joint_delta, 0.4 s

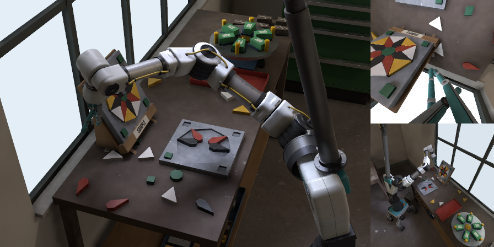R joints 143 33 -110 73 96 -107 -17, 763 -353 1001, 7 -36 -93, 64 73 -23, 48, tips 0 79 173, -1 8 213, -1 -3 212. Torso joints 127. Base. Camera 565 953 1974, -6 -79 -61, -100 8 -1

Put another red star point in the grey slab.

R472542487574479542592497t500499500i497497499m501502500 B500500500
